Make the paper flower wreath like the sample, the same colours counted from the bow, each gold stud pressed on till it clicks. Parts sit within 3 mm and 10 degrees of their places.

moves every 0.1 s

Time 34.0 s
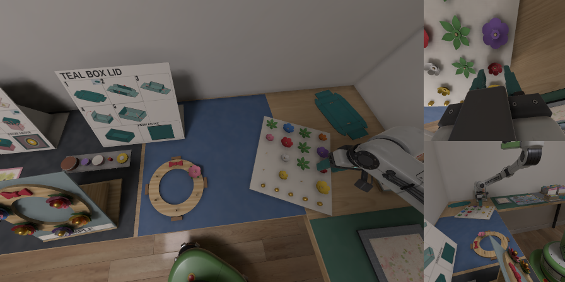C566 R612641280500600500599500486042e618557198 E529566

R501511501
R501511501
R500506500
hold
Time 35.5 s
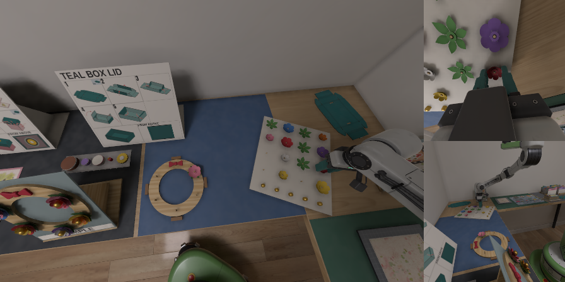C566 R612645280500600500599500486032e617559199 E529566

hold
hold
hold
R499500500500500500497
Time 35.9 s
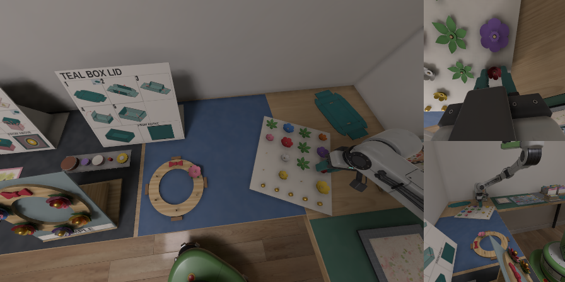C566 R612645280500600500599500486030e617559199 E529566

R499500500500500500496
hold
hold
hold
hold
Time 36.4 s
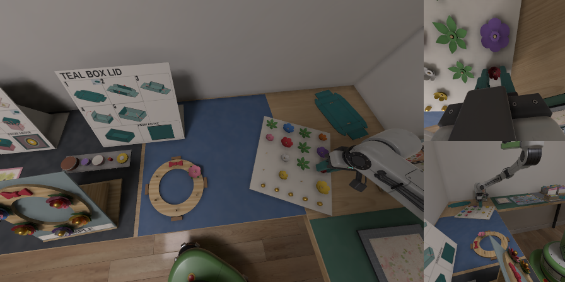C566 R612645280500600500599500486027e617560199 E529566

R500500499501500500497
R500500499501500500496
R500500500500500500509
R500500500499500500497
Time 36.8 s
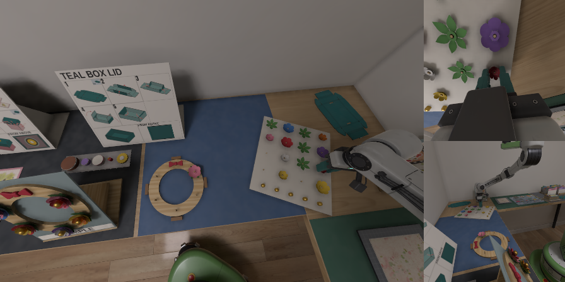C566 R612645280500600500599500486025e617560199 E529566

R500500500500500500496
R500500500500500500509
hold
hold
